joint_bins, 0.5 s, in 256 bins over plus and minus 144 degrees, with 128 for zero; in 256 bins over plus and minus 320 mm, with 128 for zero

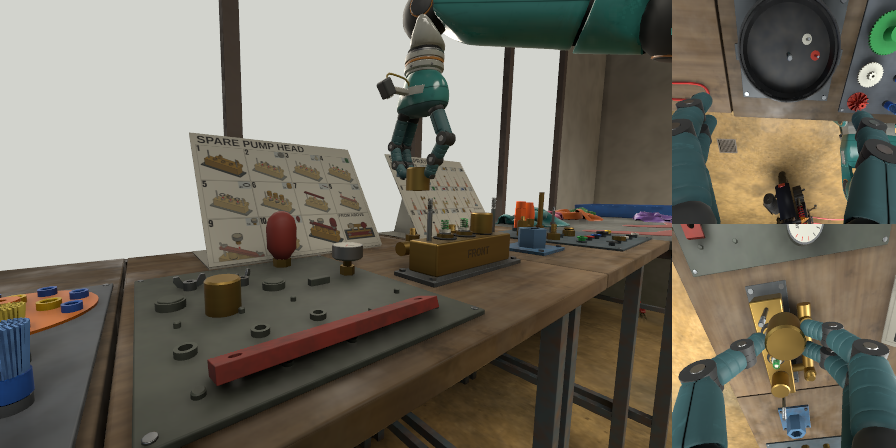R joints 98 101 -45 96 104 -105 30, 483 -437 169, 2 0 -100, 100 -9 2, 30, tips 0 -24 145, 12 23 146, -12 23 146. L joints 64 130 -29 101 -56 90 -81, 400 484 192, 0 0 -100, 0 -100 0, 126, tips 0 75 145, 12 -74 147, -12 -74 147. Torso joints 309. Base. Head -34 6. Camera 162 -52 128, 82 -56 -10, -57 -82 0

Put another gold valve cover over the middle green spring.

120 137 124 124 131 137 110 32 128 128 128 128 128 128 128 128 128 128 128 128 128 128 128 128 255 128 128 128 128 128 128 128 128 128 128 128 128 128 128 128
